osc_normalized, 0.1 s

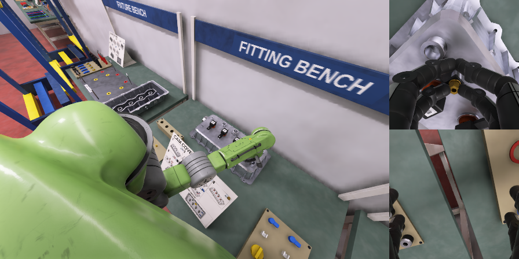R 147 -494 167, 0 0 -100, 42 91 0, 126, tips 18 -74 147, 18 74 147, -18 74 147, -18 -74 147. L 535 -1 97, 14 -2 -99, -67 73 -10, 0, tips 18 6 146, 18 -4 145, -18 -12 146, -18 12 146. Base. Head 38 53. Camera 90 44 803, 47 37 -80, 61 -79 0

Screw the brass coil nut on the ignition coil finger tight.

[0.000, 0.000, 0.000, 0.000, 0.000, 0.000, -1.00, 0.000, 0.000, 0.000, 0.000, 0.000, 0.000, 0.000, 0.000, 0.000, 0.000, 0.000, 0.000, -0.012, 0.018, 0.002, 0.032, -0.010, -0.328, 1.00, 0.000, -0.007, -0.007, 0.000, 0.007, -0.007, 0.000, 0.007, -0.007, 0.000, -0.006, -0.006, 0.000, 0.000, 0.000, 0.000, 0.000]
